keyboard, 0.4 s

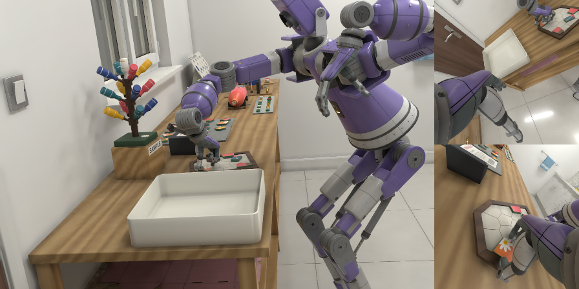R -91 542 1623, -5 100 -8, 57 9 81, 31, tips 16 15 108, 16 79 109, 6 44 70, -10 41 62. L 309 276 1260, 31 94 -11, 95 -30 9, 96, tips 15 12 123, 21 -106 124, 4 -106 125, -12 -107 122. Base. Camera 560, -3 27 96, 99 11 0

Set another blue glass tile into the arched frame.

R> d5 r28 w10 e11 middle 0 0 2 ring 0 0 2
